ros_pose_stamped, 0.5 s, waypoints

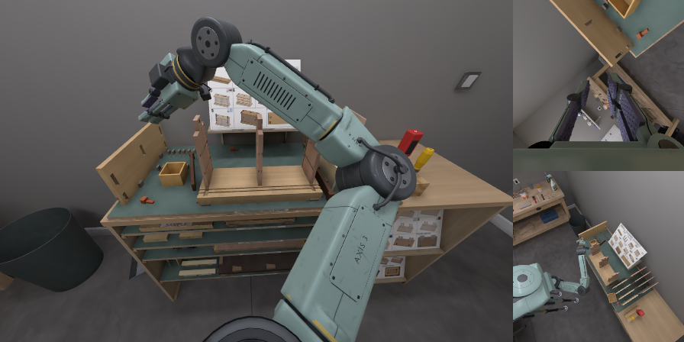R 687 236 374, 29 79 -54, -69 -22 -69, 30. Base. Camera 242 -4 510, 80 -5 -60, -6 -100 0
pose: {position: {x: 0.6868, y: 0.2364, z: 0.3740}, orientation: {x: -0.778, y: 0.404, z: 0.062, w: 0.478}}
gripper: {position: 0.0300}
base: {forward: 0.0000, left: 0.0000, turn_left: 0.000}

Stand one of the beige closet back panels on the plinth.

pose: {position: {x: 0.6868, y: 0.2354, z: 0.3735}, orientation: {x: -0.777, y: 0.404, z: 0.062, w: 0.478}}
base: {forward: 0.0395, left: -0.0585, turn_left: 0.001}
